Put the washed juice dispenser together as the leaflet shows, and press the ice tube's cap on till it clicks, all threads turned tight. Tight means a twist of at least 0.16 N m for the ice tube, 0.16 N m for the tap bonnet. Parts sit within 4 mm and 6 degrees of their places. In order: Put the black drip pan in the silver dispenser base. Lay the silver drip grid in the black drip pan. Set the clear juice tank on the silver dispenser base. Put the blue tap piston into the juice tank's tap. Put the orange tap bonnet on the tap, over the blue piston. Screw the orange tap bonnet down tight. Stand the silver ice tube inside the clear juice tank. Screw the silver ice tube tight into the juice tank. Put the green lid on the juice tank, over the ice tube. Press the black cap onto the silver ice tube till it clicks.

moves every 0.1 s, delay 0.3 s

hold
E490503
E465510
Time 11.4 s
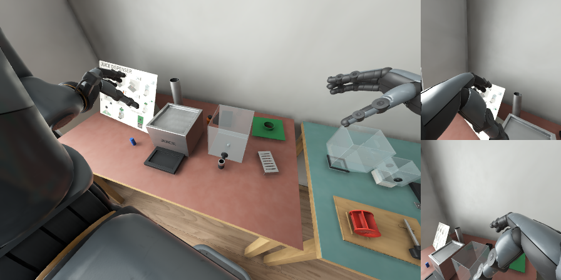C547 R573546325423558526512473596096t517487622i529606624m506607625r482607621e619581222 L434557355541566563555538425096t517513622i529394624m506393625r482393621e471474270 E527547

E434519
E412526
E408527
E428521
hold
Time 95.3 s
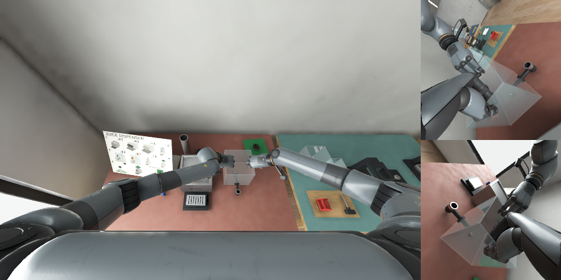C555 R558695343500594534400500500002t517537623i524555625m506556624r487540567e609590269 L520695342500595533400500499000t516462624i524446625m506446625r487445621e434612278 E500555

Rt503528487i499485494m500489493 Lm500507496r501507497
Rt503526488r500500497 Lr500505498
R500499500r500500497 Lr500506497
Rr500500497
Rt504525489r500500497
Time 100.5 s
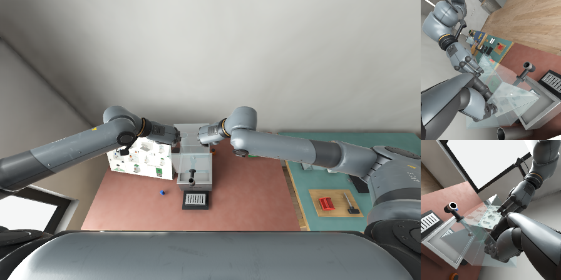C555 R496627335500594534400500500000t517540623i524553625m506554624r486543556e603579287 L457627334500595532400500499000t517461623i524447625m506447625r487448621e375567256 E500555

R501518499e501520500 L500518499e500520500
R501518499e501519500 L500518499e500520500
R501515500e501518501 L500515500e499518500
R501508500e501512501 L500508500e499511500
hold
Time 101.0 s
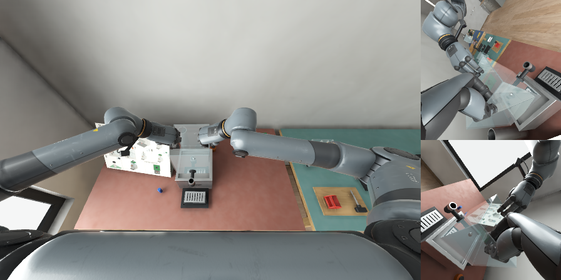C555 R496627335500594534400500500000t517540623i524553625m506554624r486543556e603580286 L457628334500595532400500499000t517461623i524447625m506447625r487448621e375568256 E500555

hold
hold
hold
hold
R499506499 L499506499
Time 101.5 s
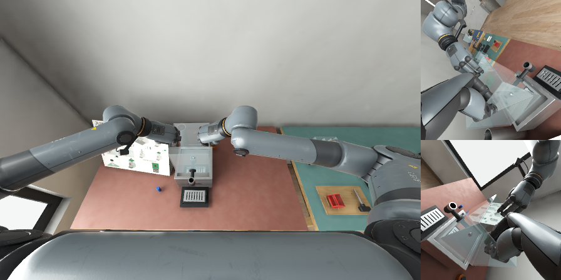C555 R496626335500594534400500501000t517540623i524553625m506554624r486543556e603580287 L458627335500595532400500499000t517461623i524447625m506447625r487448621e375568256 E500555

R499512498500499500500 L498512498500499501500
R499514498 L498513497
R500512499501500500500 L499511498
R501507499 L500507499
hold
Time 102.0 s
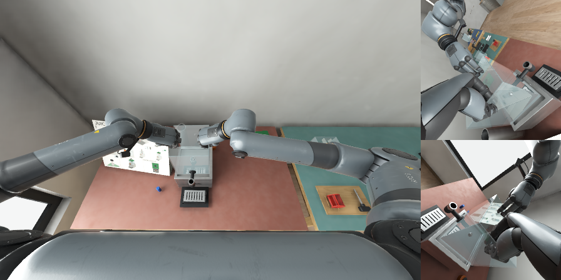C555 R496629335500594533400500500000t517540623i524553625m506554624r486543556e602581286 L457630334499595532400499499000t517461623i524447625m506447625r487448621e375570256 E500555

hold
hold
R501500499 L500499500
R501502499500501500500 L500501501500501500500
R502504498500502501500 L501503501
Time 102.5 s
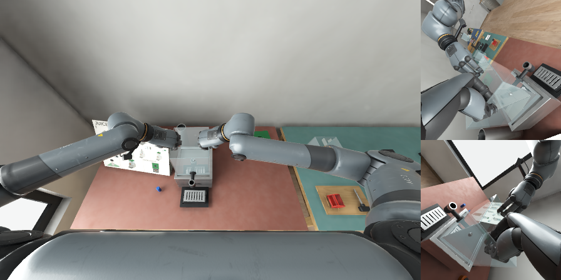C555 R496632335500594534400500500000t517540623i524553625m506554624r486543556e602583285 L457633334499595532400499499000t517461623i524447625m506447625r487448621e376571255 E500555

R502505498500502501500 L501504500500501501500
R501505499 L500504500
R501505499 L500504500
R500505499 L500505499
R500505499 L499505499m500506496r500507497
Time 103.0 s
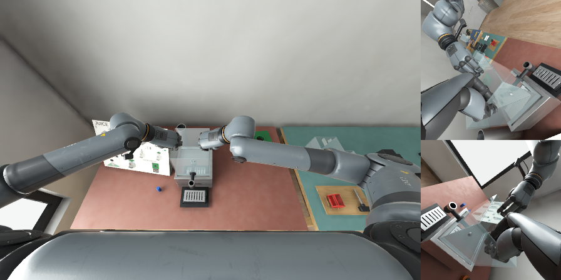C555 R496634335499594534400499502000t517540623i524553625m506554624r486543556e602584284 L457635334499595532400499501000t517461623i524447625m506447625r487447621e376573256 E500555

R500504499 L499504499
R501504499 L500504499
R501505499 L500505499
R501504499 L500504499
R500499499 L500498499
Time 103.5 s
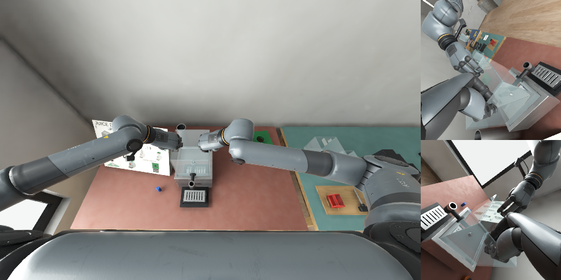C555 R496637335499594534400499502000t517540623i524553625m506554624r486543556e602586283 L457638335499595532400498501000t517461623i524447625m506447624r487448621e377574256 E500555

hold
R500499500 L500499501
hold
hold
hold
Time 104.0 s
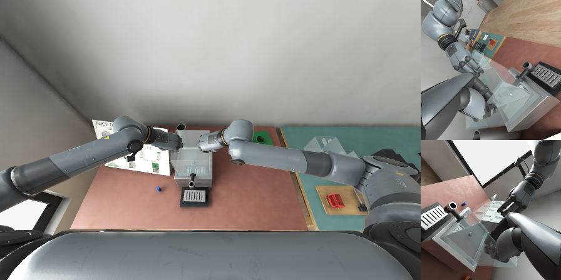C555 R496638335499594534400499502000t517540623i524553625m506554624r486543556e602586283 L457639335499595532400498501000t517461623i524447625m506447624r487448621e377575256 E500555

R501500500t505522490i499486494 L500500500t504476489i499516493m500505498
Rt502510497i499494498m500495498 Lt502489496i499507497m500502499r500503499
Rt499500500i500501500m500501500 Lt500501500i500499500m500499500r500499500
Rt500499500i500501500 Li500499500r500499500
Rt500499500i500501500m500501500 Lt500501500i500499500m500498500r500498500
Rt500498500i500502500m500502500 Lt500502500i500498500m500498500r500498500
Rt500496499i500503499m500504499 Lt500504500i500496500m500496500r500496500
Rt500492500i501512500m500509500r500498504 Lt500508500i501489499m500492500r499492499
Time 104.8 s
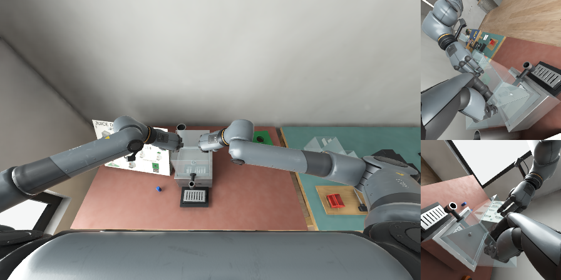C555 R496638335499594534400499502001t516538623i524555625m506555624r486543556e602586284 L457639335499595532400498501001t517463624i524445625m506445624r487446621e377575257 E500555

Rt500494500i501508500m500507500r500497506 Lt500506500i501492499r499492500
Rt500496501r500498507
Rr500500506 Li500499500r500497500
R500499500r500500504
L500499500
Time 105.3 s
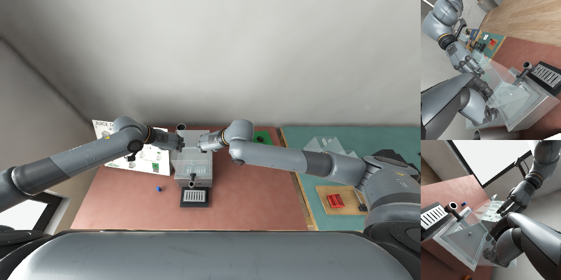C555 R496638335500594534400499502016t517531623i525564625m506563624r487541560e602586283 L457639335499595532400498500016t517469624i525436624m506438624r486438621e377575257 E500555

R500499500r500500501
Rr500500501 L500499500
R500493500 L500493499
R500483500 L500483499
R500474500 L500475500
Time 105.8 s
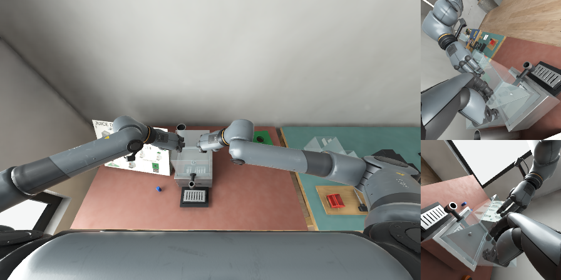C555 R496638335499594534400499502018t516529624i525564625m506564624r487541566e602586283 L457639335499595532400498500018t516470624i525435624m506436624r486436621e377575257 E500555

R499469499 L500469500
R500471499 L500471500
R500476500 L500477500
R500486500 L500486500
R500495501
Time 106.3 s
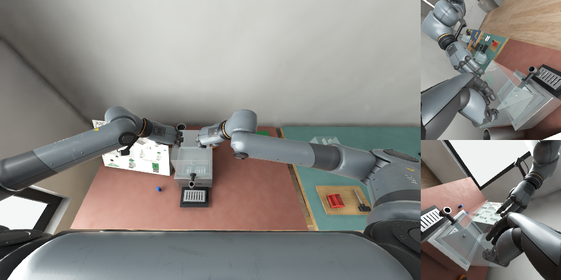C555 R496626335499594534400499502018t516529624i525564625m506564624r487540567e603582286 L457627335499595532400498500018t516470624i525435624m506436624r486436621e375569257 E500555

L500499500
hold
hold
hold
hold
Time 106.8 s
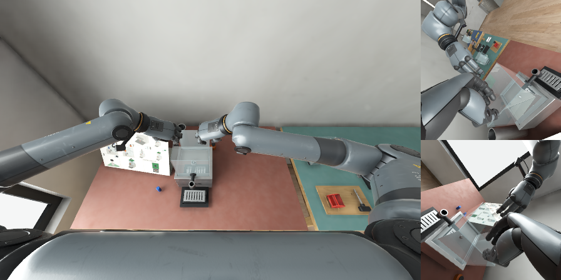C555 R496621335500594534400499502018t516529624i525564625m506564624r487540567e603579287 L457622335499595532400498501018t516470624i525435624m506436624r486436621e374566257 E500555

R501500500 L501500500
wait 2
R514503504499502501500
R529505509499505502500
R542506513499508504500
R550507517499509505500
R553507519499510505500
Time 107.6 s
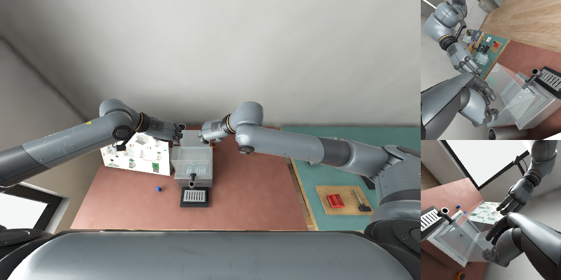C555 R501622336499594533400498504018t516530624i525564625m506564624r487540567e606578285 L458622335499595532400499501018t516470624i525435624m506436624r486436621e375566257 E500555

R553507519500510504500
R553507519500510504500 L500500500
R553507519499510505500
R554507519499511505500
R554507519500511505500
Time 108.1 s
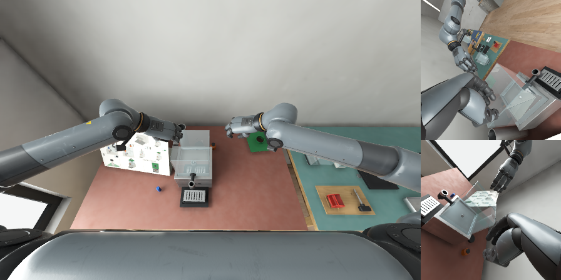C555 R528626346497595532403489522018t516530624i525564625m506564624r487540567e618569271 L457622335499595532400499500018t516470624i525435624m506436624r486436621e374566257 E500555

R551507518500510504500
R548506517499509504500
R537504514499507504500
R525503509500505502500
R513502504
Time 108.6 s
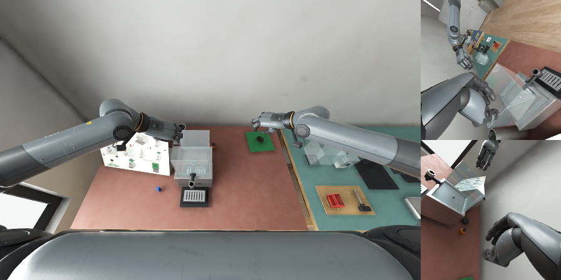C555 R556630357494595532411481540018t516530624i525564625m506564624r487540567e624558262 L458622335499595532400498501018t516470624i525435624m506436624r486436621e374566257 E500555

R504501501500501500500
hold
hold
B500500505
B500500518
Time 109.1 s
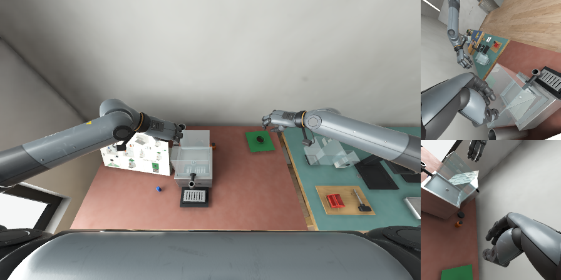C555 R566631361493594532414478546018t516530624i525564625m506564624r487540567e624557260 L458622335499595532400498501018t516470624i525435624m506436624r486436621e375566257 E500555

L499500500 B500500537
R498499501 B500500554
B500500562
R497499500 L497500500 B500500560
B500500551
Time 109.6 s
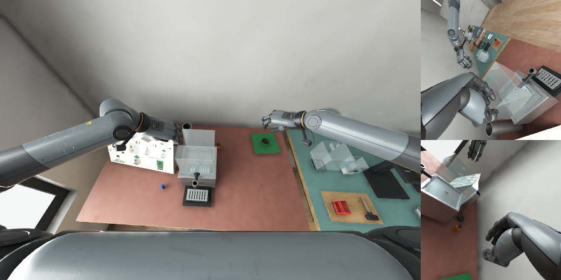C555 R565631361493594532414478546018t516530624i525564625m506564624r487540567e624557257 L457622335498595532400498500018t516470624i525435624m506436624r486436621e374566260 E500555

R502500499500499500500 B500500537
B500500518
L503500500500500500500
R502500499
L501500500
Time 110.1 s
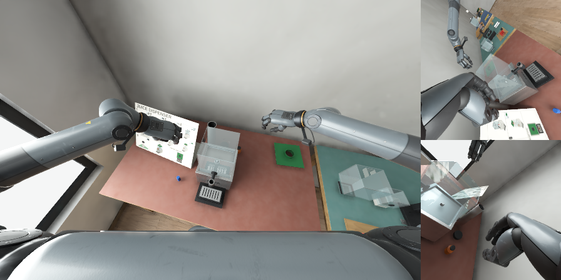C555 R566631361493595532414478545018t516530624i525564625m506564624r487540567e625558259 L457622335499595532400499501018t516470624i525435624m506436624r486436621e375566258 E500555

R500500500
R499500500500501500500
hold
hold
hold
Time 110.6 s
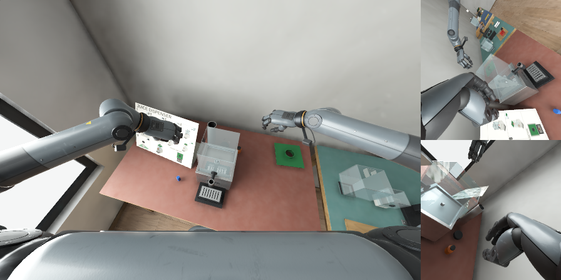C555 R566631361493594532414478545018t516530624i525564625m506564624r487540567e624558260 L457622335499595532400499500018t516470624i525435624m506436624r486436621e374566257 E500555

hold
Lt500507501i501492502m500496501r500502499
Lt500520502i502477503m500483503r501514490
Lt500532501i503469501m500469502r502524471
Lt501532498i503472498m500467500r501519458
